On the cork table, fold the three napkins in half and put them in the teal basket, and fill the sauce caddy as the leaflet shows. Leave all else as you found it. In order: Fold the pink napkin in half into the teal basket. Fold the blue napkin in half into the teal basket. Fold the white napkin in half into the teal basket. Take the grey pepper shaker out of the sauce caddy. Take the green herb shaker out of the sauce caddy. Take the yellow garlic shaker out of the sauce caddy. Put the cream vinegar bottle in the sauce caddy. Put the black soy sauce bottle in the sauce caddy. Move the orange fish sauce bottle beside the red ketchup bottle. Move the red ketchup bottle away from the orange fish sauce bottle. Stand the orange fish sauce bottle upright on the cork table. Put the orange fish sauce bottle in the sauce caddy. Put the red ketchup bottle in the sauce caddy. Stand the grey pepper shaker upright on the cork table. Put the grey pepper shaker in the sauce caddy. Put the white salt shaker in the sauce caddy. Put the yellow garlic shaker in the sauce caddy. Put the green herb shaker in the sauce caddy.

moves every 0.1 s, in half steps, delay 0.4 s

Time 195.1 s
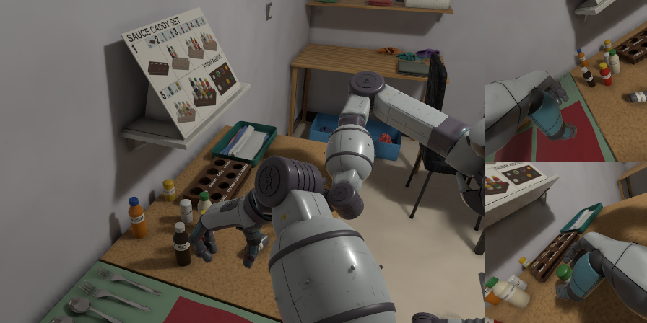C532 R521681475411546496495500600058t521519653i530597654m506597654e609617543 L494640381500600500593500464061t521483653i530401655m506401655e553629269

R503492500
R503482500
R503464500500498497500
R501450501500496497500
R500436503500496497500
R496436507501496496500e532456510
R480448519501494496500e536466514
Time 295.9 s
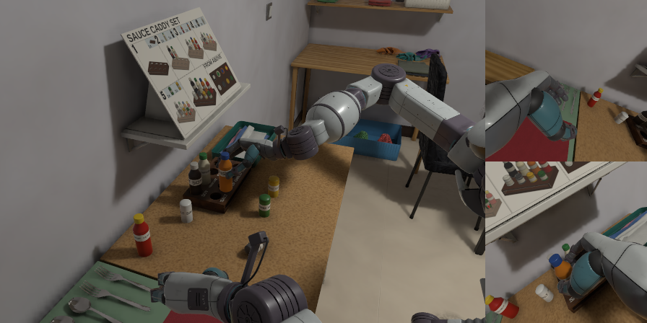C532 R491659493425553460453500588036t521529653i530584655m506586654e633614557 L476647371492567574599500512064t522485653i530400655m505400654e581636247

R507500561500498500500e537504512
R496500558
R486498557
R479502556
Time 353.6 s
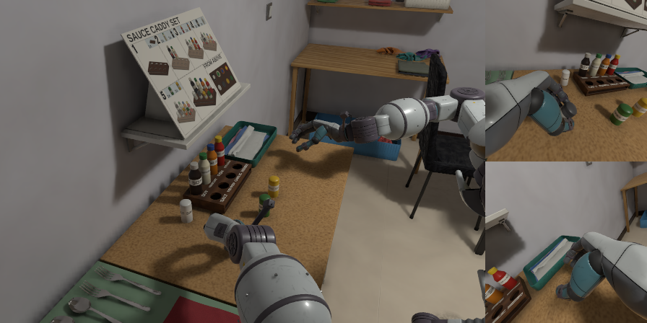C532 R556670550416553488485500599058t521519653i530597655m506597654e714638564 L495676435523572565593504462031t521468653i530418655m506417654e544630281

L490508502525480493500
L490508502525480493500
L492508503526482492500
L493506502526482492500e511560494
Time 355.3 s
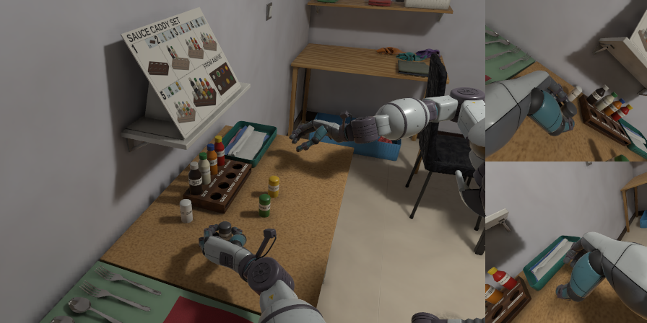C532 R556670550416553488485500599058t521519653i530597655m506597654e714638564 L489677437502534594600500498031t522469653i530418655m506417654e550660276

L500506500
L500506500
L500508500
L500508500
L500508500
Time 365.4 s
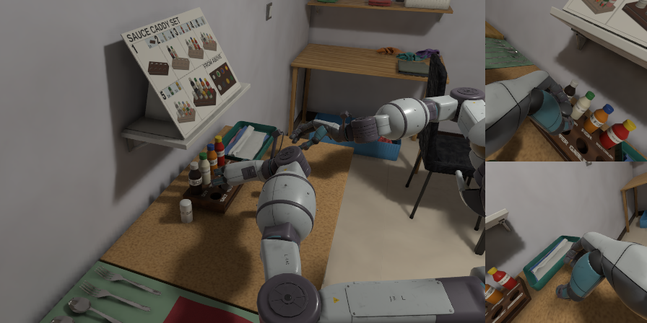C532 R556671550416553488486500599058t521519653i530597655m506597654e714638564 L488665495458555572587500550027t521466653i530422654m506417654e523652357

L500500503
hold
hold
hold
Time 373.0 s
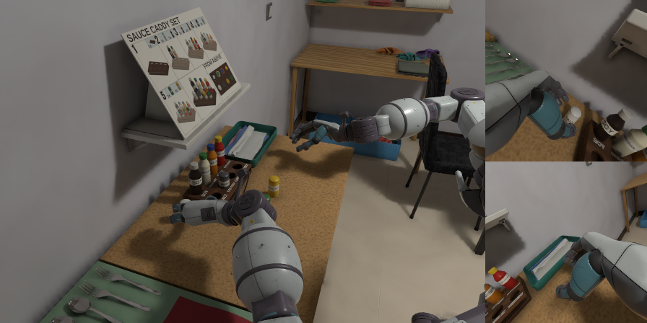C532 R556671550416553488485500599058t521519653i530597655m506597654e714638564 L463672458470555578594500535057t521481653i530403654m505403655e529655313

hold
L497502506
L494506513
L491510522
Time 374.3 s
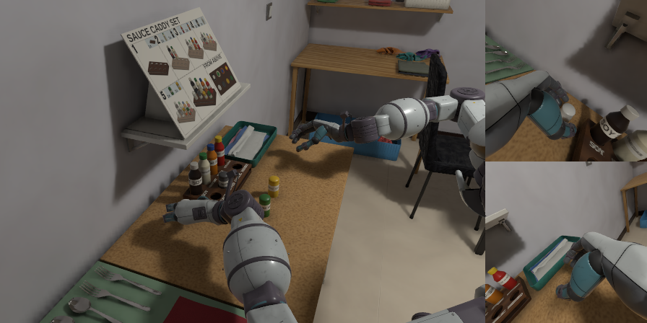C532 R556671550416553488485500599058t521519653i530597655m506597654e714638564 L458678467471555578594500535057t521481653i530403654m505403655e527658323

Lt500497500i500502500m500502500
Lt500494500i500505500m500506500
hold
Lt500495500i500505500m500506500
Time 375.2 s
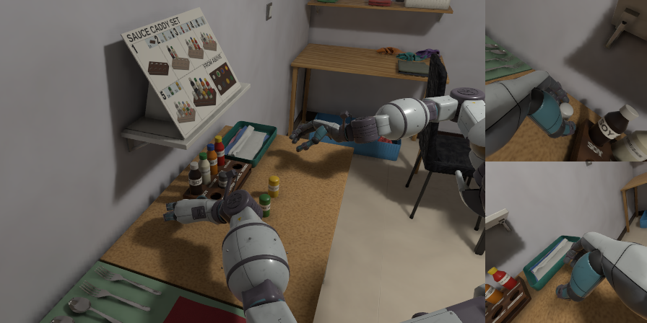C532 R556670550416553488485500599058t521519653i530597655m506597654e714638564 L458678468470554579594500535043t522474653i530410654m506411655e526658323

Lt500496500i500505500m500506500
Lt499500500i500505500m500501499
Li500505500
L500502500i500505500
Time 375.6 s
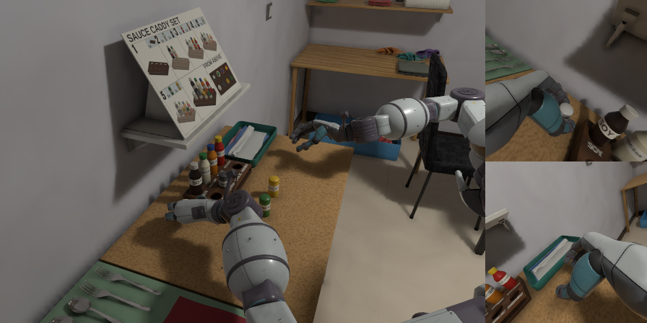C532 R556670550416553488485500599058t521519653i530597655m506597654e714638564 L458678468470554579594500535033t522470654i530416655m505417655e526658323

Li500505500
Lt500497500i500501500
Lt500492498i500502499m500502499
Lt501488498i500504498m500503499
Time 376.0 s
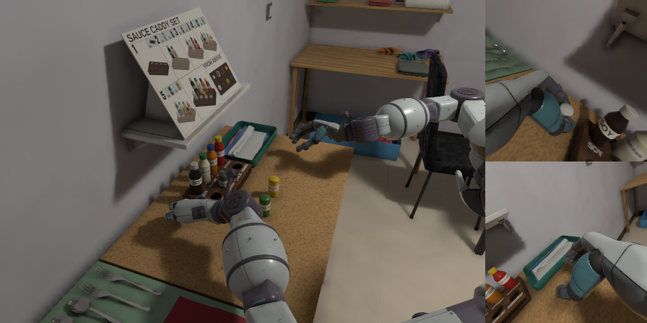C532 R556670550416553488485500599058t521519653i530597655m506597654e714638564 L458678468470554579594501535031t521471654i530421655m505418655e526658323

Lt501487497i500506498m500504499
hold
Li500507498m501505499
Lt500490498
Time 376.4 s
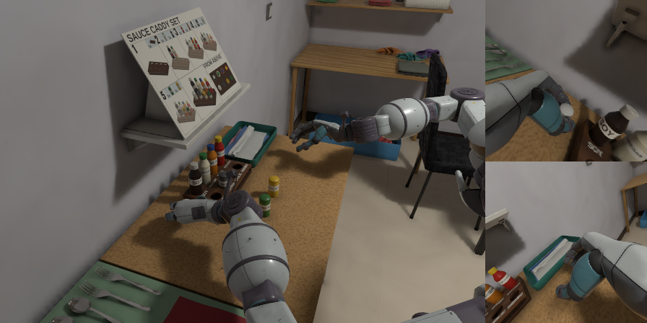C532 R556670550416553488485500599058t521519653i530597655m506597654e714638564 L458678468470554579594500535028t522469653i530423654m505418654e526658323

hold
hold
hold
L501494499
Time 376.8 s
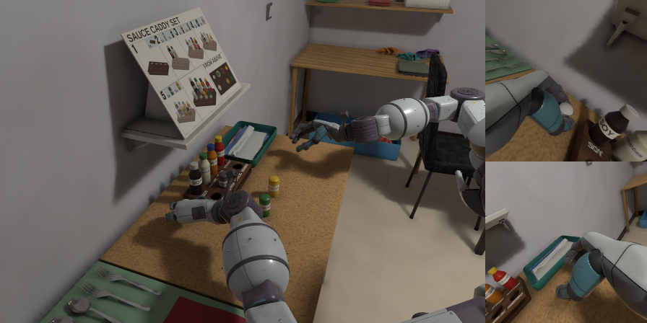C532 R556670550416553488485500599058t521519653i530597655m506597654e714638564 L458679468470554579594500535027t522468653i530423654m506418655e527658323

L504488498
L508476497
L514466496500498500500
L521458498e497478497
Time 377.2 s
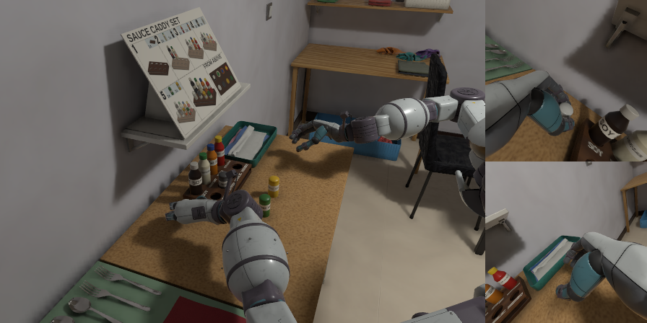C532 R556671550416553488485500599058t521519653i530597655m506597654e714638564 L458678468470554579594500535027t522468653i530423654m506418655e526658323

L530458503e496476502
L536464508500498500500e496480507
L540470515
L544476523
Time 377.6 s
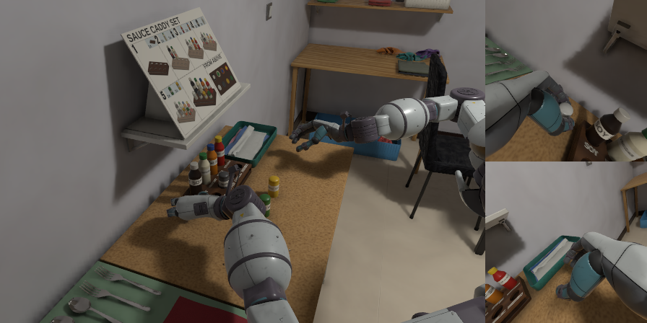C532 R556670550416553488485500599058t521519653i530597655m506597654e714638564 L461671467469554578593501536027t522468653i530423654m506418655e526656323

L542482528499500499500
L540490533e493496531
L536496538500498500500e492494539
L536500544500498500500e492498544
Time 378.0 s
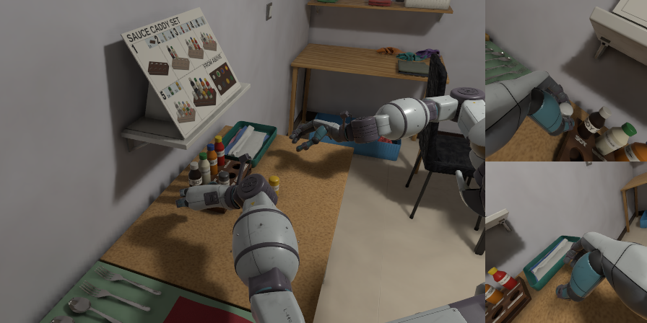C532 R556670550416553488485500599058t521519653i530597655m506597654e714638564 L470665470469554578593501537027t522468653i530423654m506418655e525653325

L533502544500498500500e494504546
L525506541e495506544
L516512536e496506537
L508510526
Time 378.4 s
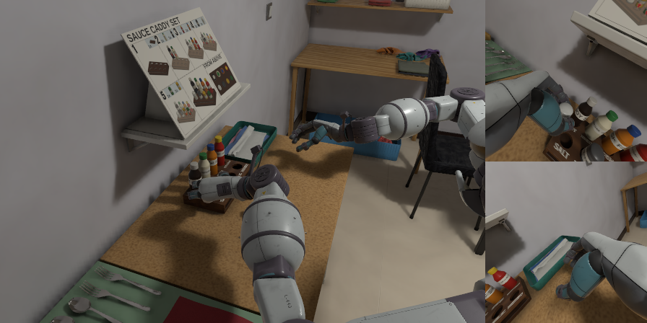C532 R556671550416553488485500599058t521519653i530597655m506597654e714638564 L476664477468554578593500538027t522468653i530423654m506418655e524652332

L505508515
L502504507
hold
hold
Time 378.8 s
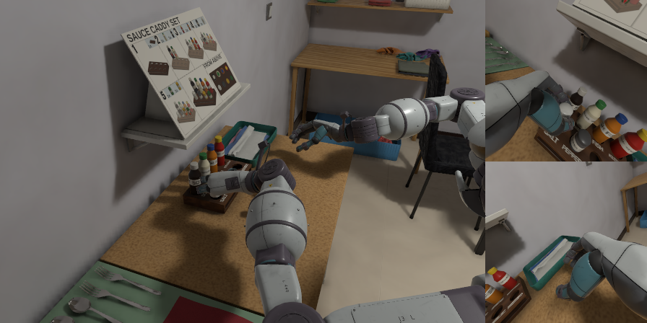C532 R556671550416553488485500599058t521519653i530597655m506597654e714638564 L480666485468554577592500538027t522468653i530423654m506418655e523653340

hold
L500500500499500501500
L500500500496500502500
L499502501493500502500t502490498
L499502501493500502500
L500504503494500503500
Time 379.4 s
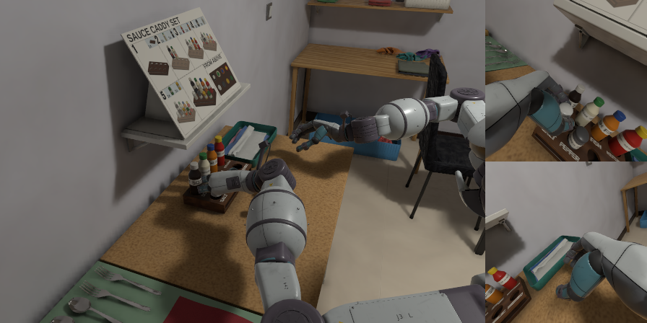C532 R556670550416553488485500599058t521519653i530597655m506597654e714638564 L480667485467554577592501538027t522468653i530423654m506418655e523654341

L501506501
L500510500
L500510500
L500510500
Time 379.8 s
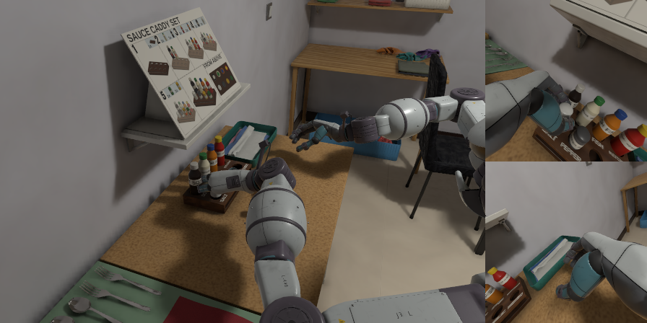C532 R556671550416553488485500599058t521519653i530597655m506597654e714638564 L480667486467557575592503538027t522468653i530423654m506418655e523653342

L500508500
L500510500t500490498m500505497
L500508500e500498500
L501510499e500498500
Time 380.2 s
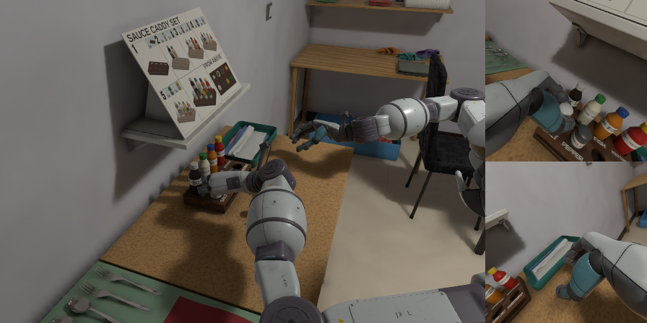C532 R556671550416553488485500599058t521519653i530597655m506597654e714638564 L480669486466557575592504538027t522468653i530423654m506418655e523654342

L500508500
L500510500
L500508500
L501508499
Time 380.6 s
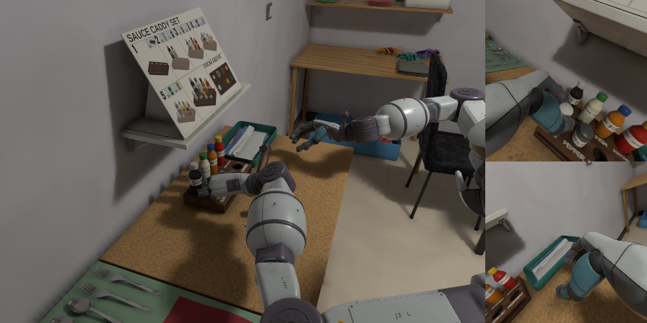C532 R556670550416553488485500599058t521519653i530597655m506597654e714638564 L480671486466557575592504538027t522468653i530423654m506418654e523654342

L500508500
L500510500
L500510500
L500510500
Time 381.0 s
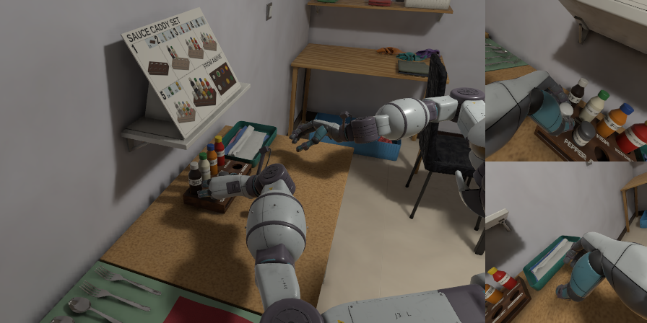C532 R556671550416553488485500599058t521519653i530597655m506597654e714638564 L480673486466557575592504538027t522468653i530423654m506418654e523656342

L500508500
L500508500
L500500500
hold
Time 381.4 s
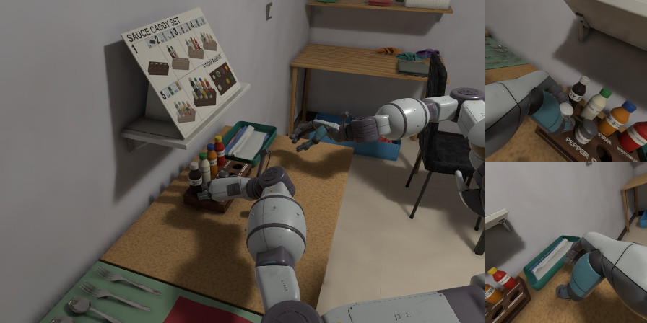C532 R556670550416553488485500599058t521519653i530597655m506597654e714638564 L480675486466557575592504538026t522468653i530424654m506418653e523657342

hold
hold
hold
hold
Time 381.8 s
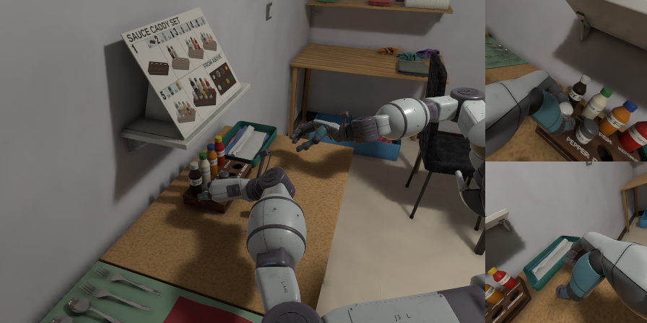C532 R556670550416553488485500599058t521519653i530597655m506597654e714638564 L480675486466557575592504538026t523467653i530424654m506419653e523657342

L501500501t499494499i499504499m500503500
Lt500499500i500501500m500501500
Lt500501500i500499500m500499500
hold
Lt500501500i500499500m500499500
Lt500501500i500499500m500499500
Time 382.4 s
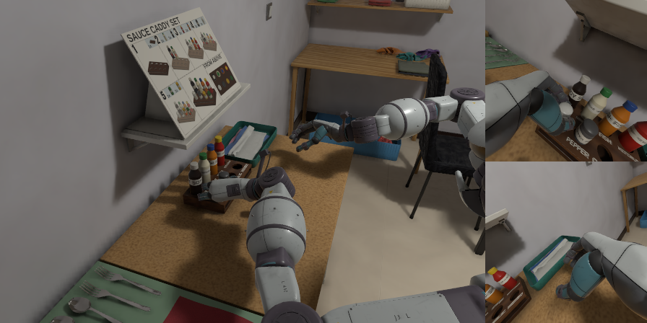C532 R556670550416553488485500599058t521519653i530597655m506597654e714638564 L480675486466557575592504538027t523468653i530423654m506418654e523657342

Lt500504500i500496500m500496500
Lt499507500i500488500m500491500
Lt499510500i500485500m500489500
Lt499508500i500487500m500491501
hold
Li499497500
hold
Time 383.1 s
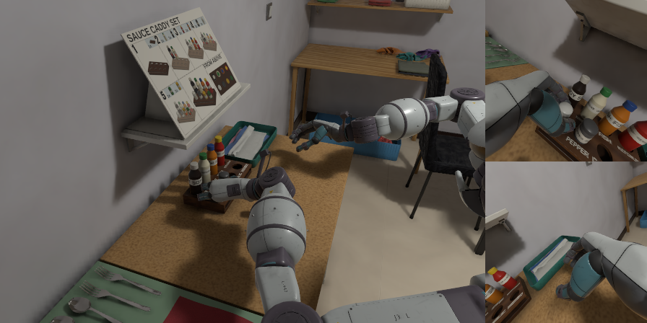C532 R556670550416553488485500599058t521519653i530597655m506597654e714638564 L480675486466557575592504538045t522475653i531411655m506409654e523657342

hold
hold
hold
hold
hold
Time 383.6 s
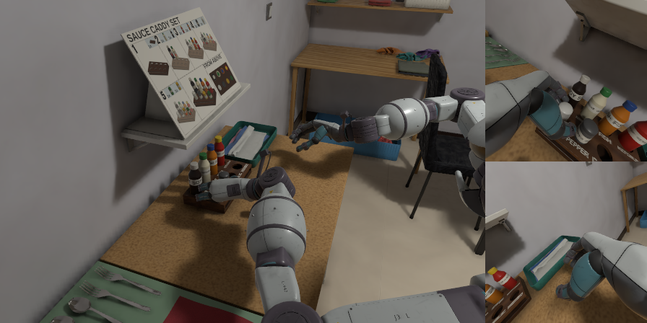C532 R556670550416553488485500599058t521519653i530597655m506597654e714638564 L480675486466557575592504538055t522480653i530404654m506404655e523657342

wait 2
R497496494 L503496494
R494492486 L506490484
R487486475500502500500 L511480470
R481482464 L515472454
R473480446500504497500 L516468441500502497500e504480442
R467482435500506497500 L511472432e508478429
R462482425501506499500 L508472429501504496500e512480422
R461486424501506499500 L506478427501506496500e516486417
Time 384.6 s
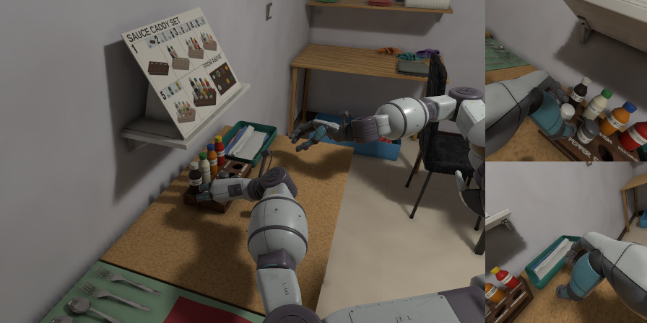C532 R554668546416553488486500599058t521519653i530597655m506597654e709636565 L482671480466557575592504538055t522480653i530404654m506404655e524656336

R461488424500508497500 L505478426501508496500e520486415
R464490427499508499500 L506478425500506497500e523484415
R467494432500506500500 L506478425500506497500e526482415
R470498441501506499500 L508482423500506497500e530484416
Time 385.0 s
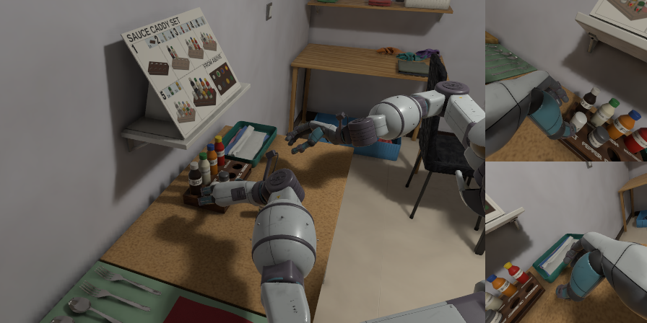C532 R548665534416554491490500599058t521519653i530597655m506597654e691631568 L484666468469557576593502537056t522480653i530404654m506404655e526652321

R473502449 L505484420499506499500e534484415
R477504454499502499500 L503486419497506497500e538484413
R481508458499502499500 L503488416497506497500e543484417
R484508461 L504486418497506497500e547482416
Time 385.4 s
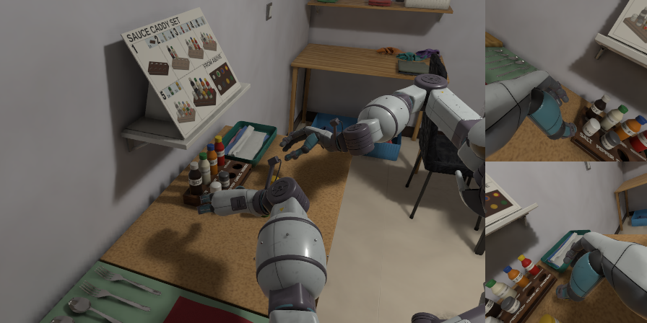C532 R541663519417555496495500600058t521519653i530597655m506597654e670625568 L486662451474558577595500532056t522480653i530404654m506404655e531649304

R484510461500502500500 L504488418496506499500e550482418
R483510463500502500500 L503488419496506499500e551484422
R483508465e444488484 L502490426497506500500e551486432
R484506470501502499500 L501492436499506499500e548488438
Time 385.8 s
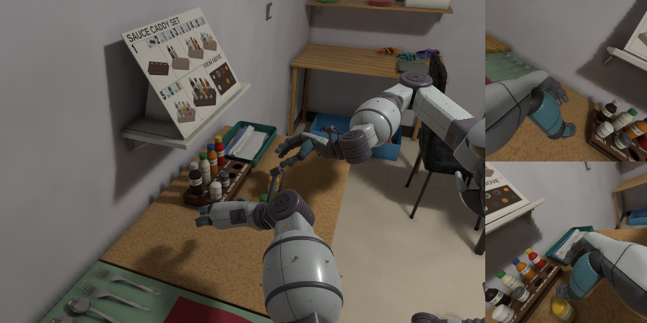C532 R537664511417556497497500600058t521519653i530597655m506597654e657623566 L487659436477559577596500529056t522480653i530404654m506404655e540646287

R490504478 L502494453
R496506486 L501496472
R498502496 L502498489
L500500497
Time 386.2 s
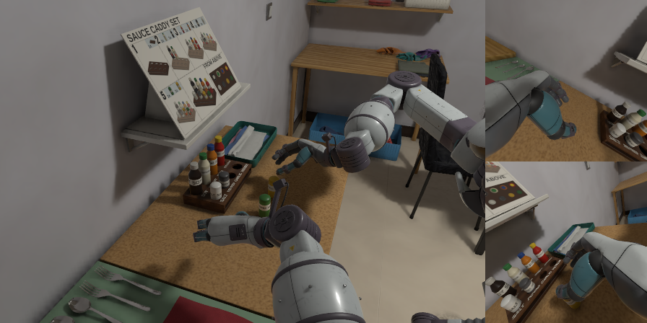C532 R533666503417555499498500600058t521519653i530597655m506597654e646621563 L488657419480561577597500525056t522480653i530404654m506404655e550643273

hold
hold
R497508497
R494518495
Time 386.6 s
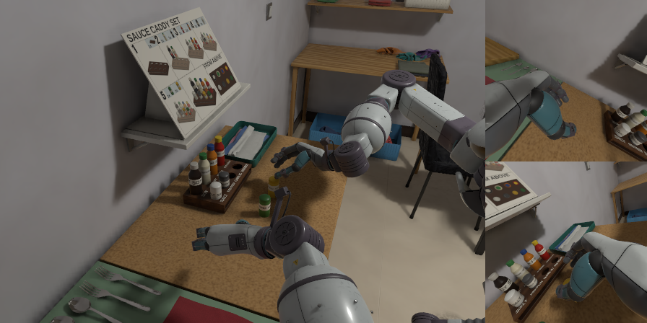C532 R533667501417556499499499600058t521519653i530597655m506597654e643621562 L488657415481561577597500524056t522480653i530404654m506404655e553642269

R491530492497500500500
R490538493
R490542496
R491542498
